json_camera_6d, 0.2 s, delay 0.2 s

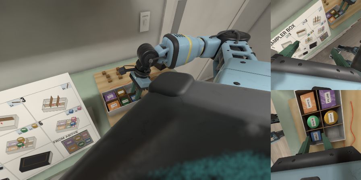R -3 21 520, -23 73 64, -44 -67 60, 39. L -283 113 89, -2 6 100, 90 44 -1, 110. Base. Head -49 49. Camera 1374, 0 -66 -76
{"right": {"position": [-0.003, 0.021, 0.520], "rotation": [-0.869, 0.146, -0.473, -0.439, -0.668, 0.601], "gripper": 0.039}, "left": {"position": [-0.283, 0.113, 0.089], "rotation": [0.441, -0.895, 0.065, 0.897, 0.441, -0.014], "gripper": 0.110}, "base": [0.000, 0.000, 0.000], "head": [-0.861, 0.856]}

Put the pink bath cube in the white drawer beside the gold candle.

{"right": {"position": [0.012, -0.003, 0.511], "rotation": [-0.903, 0.080, -0.422, -0.354, -0.697, 0.624], "gripper": 0.039}, "left": {"position": [-0.283, 0.113, 0.089], "rotation": [0.441, -0.895, 0.065, 0.897, 0.441, -0.014], "gripper": 0.110}, "base": [0.000, 0.000, 0.000], "head": [-0.861, 0.856]}
